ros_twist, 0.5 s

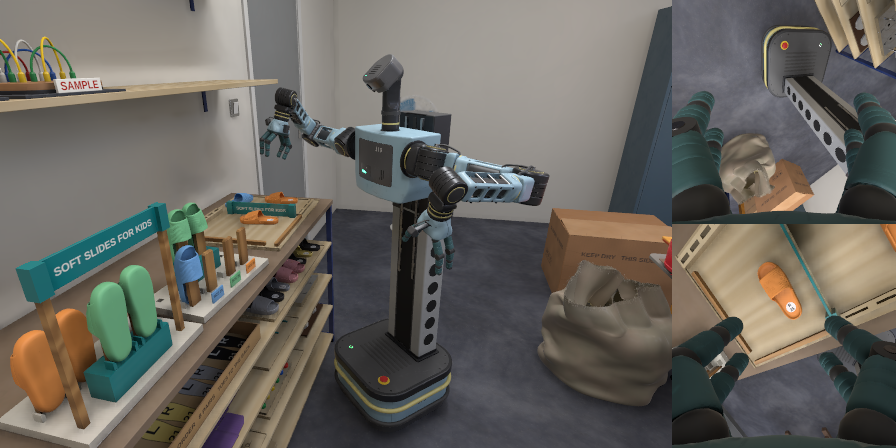R 345 -364 280, 30 -3 -95, -93 -24 -29, 67, tips 18 -42 130, 19 42 131, -19 41 131, -19 -42 131. L 242 413 138, -13 -37 -92, 6 -93 36, 112, tips 19 66 131, 19 -66 131, -19 -66 131, -19 66 131. Base. Camera 932 1110 594, -47 -80 -37, -86 51 -2

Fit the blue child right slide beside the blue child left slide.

right_twist: {linear: {x: -0.003, y: -0.242, z: -0.095}, angular: {x: 0.13, y: 0.08, z: 0.29}}
right_gripper: {position: 0.067}
right_thumb: {thumb_x: 0.000, thumb_y: 0.000, thumb_z: 0.000}
right_index: {index_x: 0.000, index_y: 0.000, index_z: 0.000}
right_middle: {middle_x: 0.000, middle_y: 0.000, middle_z: 0.000}
right_ring: {ring_x: 0.000, ring_y: 0.000, ring_z: 0.000}
left_twist: {linear: {x: 0.000, y: 0.000, z: 0.000}, angular: {x: 0.00, y: 0.00, z: 0.00}}
left_gripper: {position: 0.112}
left_thumb: {thumb_x: 0.000, thumb_y: 0.000, thumb_z: 0.000}
left_index: {index_x: 0.000, index_y: 0.000, index_z: 0.000}
left_middle: {middle_x: 0.000, middle_y: 0.000, middle_z: 0.000}
left_ring: {ring_x: 0.000, ring_y: 0.000, ring_z: 0.000}
cmd_vel: {linear: {x: 0.000, y: 0.000}, angular: {z: 0.000}}
